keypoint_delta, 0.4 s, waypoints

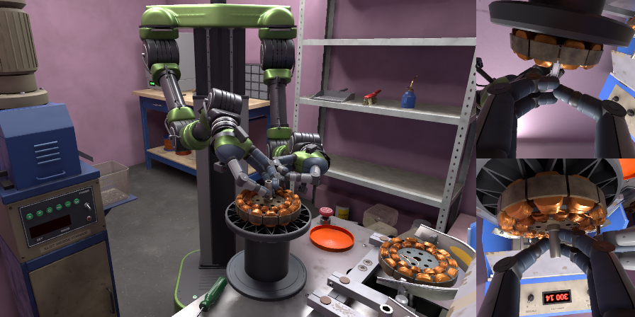R 59 278 617, 62 61 -49, 62 0 78, 8, tips 0 -15 146, 12 12 147, -12 9 146. L 96 269 650, -63 0 -78, 78 7 -62, 0, tips 0 6 129, 12 -4 131, -12 -4 130. Camera 480, 0 33 94, 100 0 0

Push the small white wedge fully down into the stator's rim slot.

R502500502505500507495500494t500509496i500498500m500499499 L501505502t500499499i500501499m500502499
